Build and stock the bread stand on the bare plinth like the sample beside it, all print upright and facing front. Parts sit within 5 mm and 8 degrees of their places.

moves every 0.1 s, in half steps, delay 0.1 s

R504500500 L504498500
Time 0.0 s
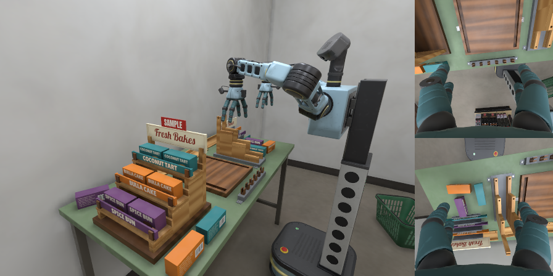C518 R592549575500600500436500423112t519434631i519566631m481566631r481434631e657507614 L535549483500600500564500577112t519566631i519434631m481434631r481566631e580507423

R504494500 L504494500
R504482500e498482500 L504480500e498482502
R502462500e498464500 L504462500e498464502
R502444500e498448498 L504444500e498446502
R504432500e498442498 L504432500e500438504
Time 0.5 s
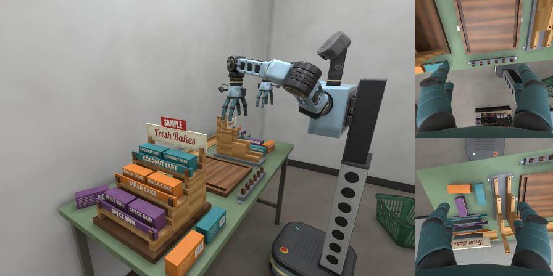C518 R592547575500600500436500423112t519434631i519566631m481566631r481434631e657504614 L535546483500600500564500577112t519566631i519434631m481434631r481566631e580505423

R504434500e498442498 L504432500e500438504
R504438500e498444498 L502438500e498442502
R504442500e498444500 L502442500e498444502
R502446500e500444500 L502446500e498446500
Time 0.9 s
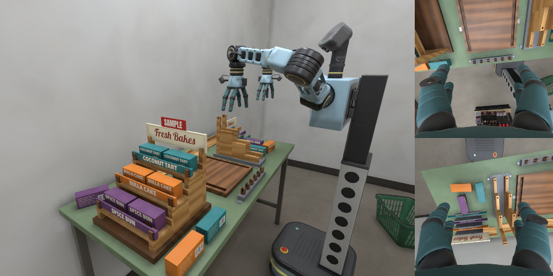C518 R592536575500600500436500423112t519434631i519566631m481566631r481434631e657495613 L535536483500600500564500577112t519566631i519434631m481434631r481566631e580495423

R504458500e500448502 L504456500e498450498
R504474502 Le498466498
hold
hold
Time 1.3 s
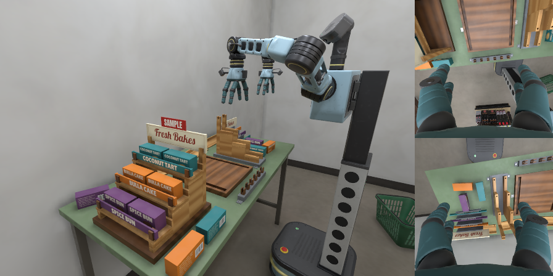C518 R592529575500600500436500423112t519434631i519566631m481566631r481434631e657487614 L535528483500600500564500577112t519566631i519434631m481434631r481566631e580487423

hold
hold
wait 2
L504498498502504500500
L502502496504510498500
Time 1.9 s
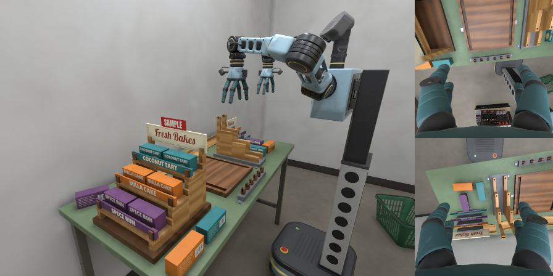C518 R592529575500600500436500423112t519434631i519566631m481566631r481434631e657486614 L535528483500600500564500577112t519566631i519434631m481434631r481566631e580486423

L498508492508522496500
L496516490514536494500
L494524492520554494500
L496534502526572494500e482576484
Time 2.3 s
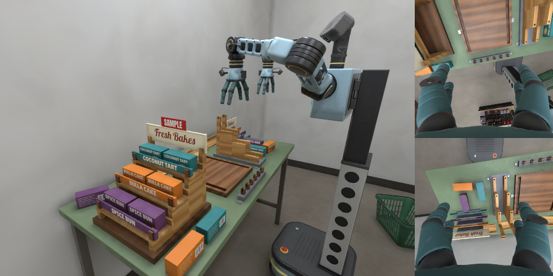C518 R592529575500600500436500423112t519434631i519566631m481566631r481434631e657486614 L534530482503600505574494567112t519566631i519434631m481434631r481566631e579492420

L498540518532588496500e472588492
L500544538534606500500e460594506
L502542562536622506500e446594524
L506538586536638512500e436588546
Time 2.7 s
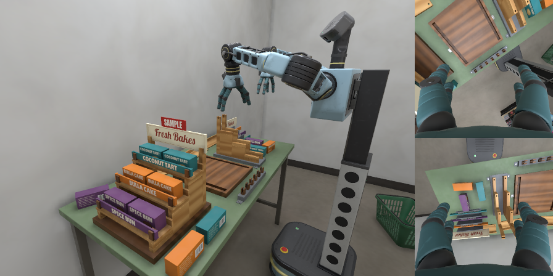C518 R592529575500600500436500423112t519434631i519566631m481566631r481434631e657486614 L533536484510598518594485529112t519566631i519434631m481434631r481566631e576502419

Re498498498 L512526606536650518500e428570564
L517514618532658526500e424548580
Re498496498 L523498624528662532500e426520594
Re500498498 L527484622520660538500e432494600
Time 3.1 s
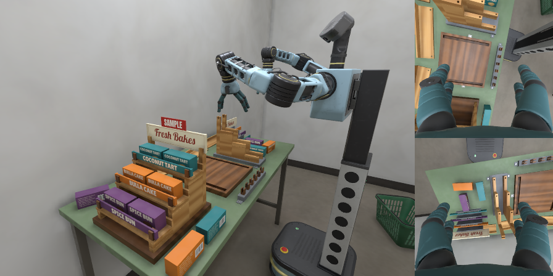C518 R592529575500600500436500423112t519434631i519566631m481566631r481434631e657486614 L534541499521595525586494450112t519566631i519434631m481434631r481566631e565515428

Re500500498 L527472612512654540500e442470602
L524464598506644542500e454452596
L520460580498630540500e466442588
R504498498 L518458562494612536500e478438576
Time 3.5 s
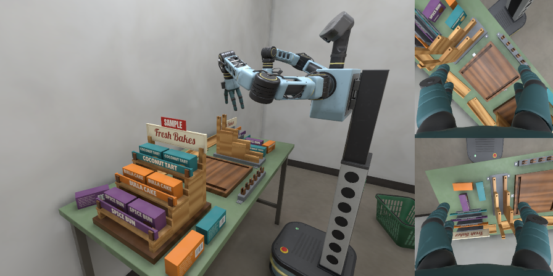C518 R592529575500600500436500423112t519434631i519566631m481566631r481434631e657485614 L538538520517598513506512401112t519566631i519434631m481434631r481566631e554510447

L512462546490592532500e488438562
L510466534490572526500e496444546
L506474522490550520500e498460536
L504484512494530512500e500476522
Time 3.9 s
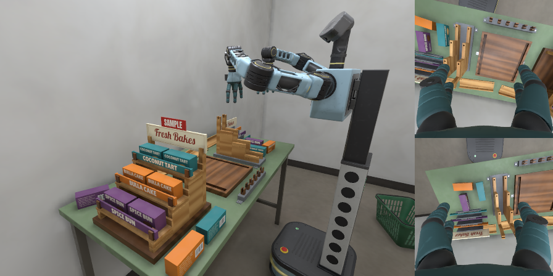C518 R592529575500600500436500423112t519434631i519566631m481566631r481434631e657485614 L539532527505600503458505409112t519566631i519434631m481434631r481566631e552503454

hold
hold
hold
hold
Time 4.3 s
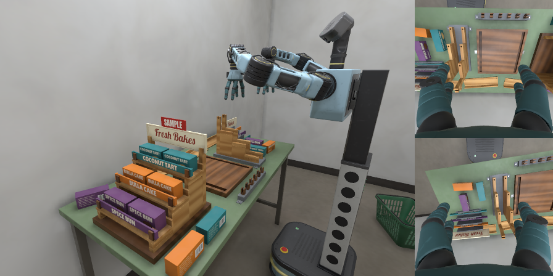C518 R592529575500600500436500423112t519434631i519566631m481566631r481434631e657485613 L539531528500600500446500416112t519566631i519434631m481434631r481566631e553500457

hold
hold
L504498500
L506496500
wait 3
R512500514500492502500 L506510512t500495500i500505500m500505500r500495500
R522500528498484504500t500506500i500494500m500494500r500506500 L508524528t500488500i500512500m500512500r500488500
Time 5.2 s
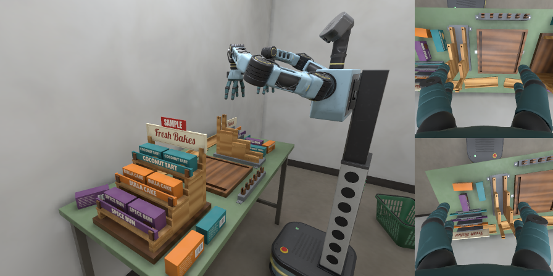C518 R592529575500600500436500423112t519434631i519566631m481566631r481434631e657485613 L539530528500600500446500416112t519566631i519434631m481434631r481566631e553499457

R536500550498472506500t500512500i500488500m500488500r500512500 L512544550t500488500i500512500m500512500r500488500
R548500570496462508500t500512500 L516560568t500489500i500511500m500511500r500489500
R560500590496450510500t500511500i500489500m500489500r500511500 L518576588t500489500i500511500m500511500r500489500
R568502604498442512500t500511500i500489500m500489500r500511500 L520590602t500489500i500511500m500511500r500489500
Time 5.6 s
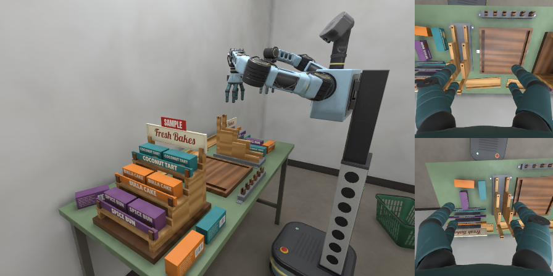C518 R597529583496600498450497414093t519446631i519555632m481555632r481445632e667489621 L541538536501600500446500416089t519552631i519447631m481447631r481553631e551501465

R574502610498436512500t500511500i500489500m500489500r500511500 L520598610t500489500i500511500m500511500r500489500e492524598
R577502614500434514500t500511500i500489500m500489500r500511500 L523600614t500489500i500511500m500511500r500489500e498526604
R579500612500432514500t500511500i500489500m500490500r500510500 L523602614t500489500i500511500m500511500r500489500e506528608
R577500612502432516500t500511500i500489500m500489500r500511500e610540520 L523602614t500489500i500511500m500511500r500489500
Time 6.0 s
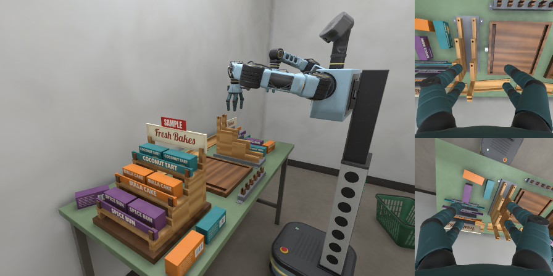C518 R607529599491599495479493403072t519457631i519545632m481545632r481455632e681495628 L543551552501600499446500416067t519540631i519458631m481458631r481542631e550504476

R574502608504430516500t500511500i500489500m500489500r500511500e604536510 L521602614t500489500i500512500m500512500r500488500
R570502602506430518500t500512500i500489500m500489500r500511500 L518598610t500495500i500510500m500510500r500490500
R564502594506436516500t500511499i500488499m500488499r500512499 L516592596t500496500i500505500m500505500r500495500
R558500586506444514500t500506499i500493499m500489499r500511499 L514580578t500497499i500504499m500504499r500496499
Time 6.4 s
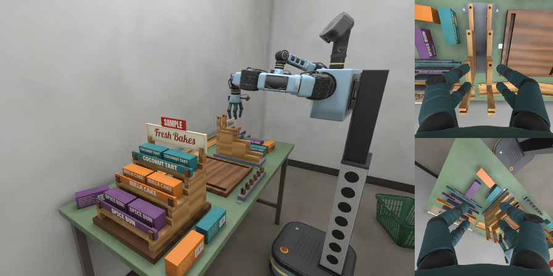C518 R619529617484598491518494402046t519470632i519533632m481533632r481467632e699501630 L546568571501600499446500416042t519528631i519470632m481470632r481530632e553510495

R548500570506458512500t500503500i500494500m500494500r500506500 L510562552t500492498i500510497m500510497r500490497
R538500552504470508500t500502500i500497500m500497500r500503500 L506546530t500499500i500502500m500502500r500498500
R524498530504482506500t500508498i500488497m500490497r500510497 L504526514
R512498512t500503499i500496499m500495499r500505499 L502514504i500497501m500497501
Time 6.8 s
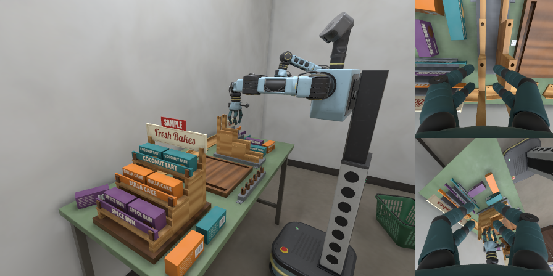C518 R627530630479597488544499410032t519477631i519525631m481524631r481476631e709505629 L548579582501600499446500416030t519523630i519477630m481477630r481523630e558516506

R504498502502496500500t500499500i500499500m500500501r500500501
Rm500504501r500496501 L500502498r500501500
Rt500497501i500503501
hold
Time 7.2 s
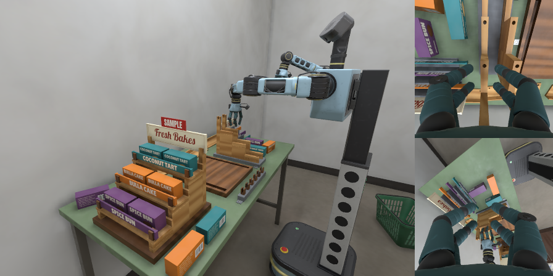C518 R628530632479597488547500412026t519479630i519521630m481521631r481479631e710506629 L548581582500600500446500416035t519526631i519474631m481474631r481525631e558517507

hold
L500498496
hold
R500498494 L498498494
L496498494
R500498494
hold
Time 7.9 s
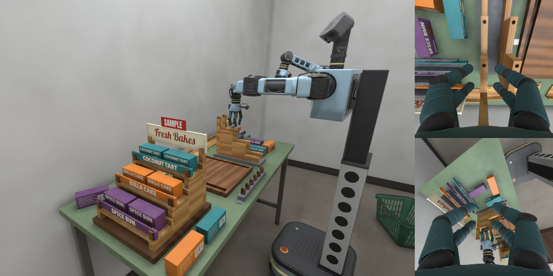C518 R628530631479597488547500412028t519478631i519522631m481523631r481477631e710506629 L548581582500600500446500416035t519526631i519474631m481474631r481526631e558517506

hold
L502502496
L502512496
L502528496
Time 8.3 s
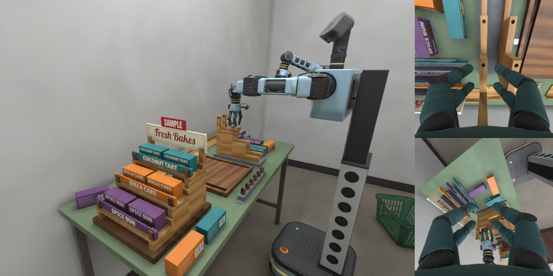C518 R628530631479597488547500412028t519478631i519522631m481523631r481477631e710506629 L548581582500600500446500416035t519526631i519474631m481474631r481526631e558517506

R500498496 L502546496
L502562496500502502500
L502570496
L502570496t500499500i500501500m500501500r500499500
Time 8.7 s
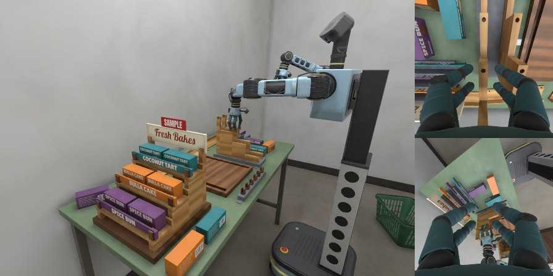C518 R628530631479597488547500412028t519478631i519522631m481523631r481477631e710506629 L548589582500600500446500416035t519526631i519474631m481474631r481526631e558520507

L500560496500500500500t500494498i500508498m500508498r500492498
L500546496t500497500i500503500m500503500r500497500
L502528496t500493498i500510497m500510497r500489497
Lt500501501i500499501m500499501r500501501
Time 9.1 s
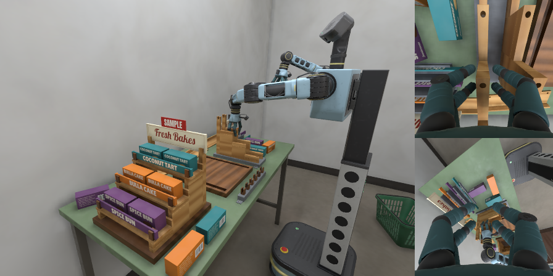C518 R628530631479597488547500412028t519478631i519522631m481523631r481477631e710506629 L548599582500600499446499416027t519522631i519478630m481478630r481522631e560525508

hold
Lt500497501i500502501m500502501r500498501
L500500496
Lt500495500r500495500
